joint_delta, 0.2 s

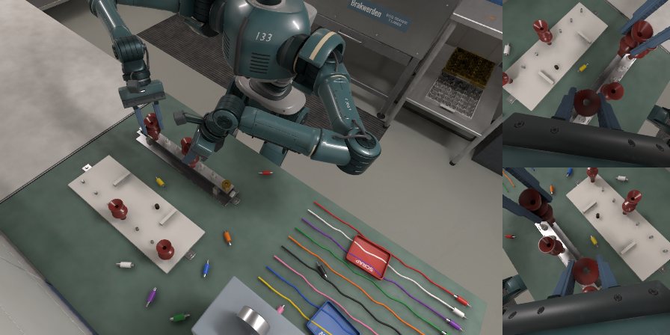R joints 103 42 -97 112 -84 58 7, 460 -55 170, 23 45 -87, 89 -45 0, 36. L joints 91 48 -82 115 -89 68 6, 457 87 170, 24 -44 -87, -88 -48 0, 36. Torso joints 380. Base. Camera 780 478 834, -49 -29 -82, -61 78 9

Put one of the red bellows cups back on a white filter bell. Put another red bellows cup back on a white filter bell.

R512524483566485485529464 L504514487557496486526464 B500500500
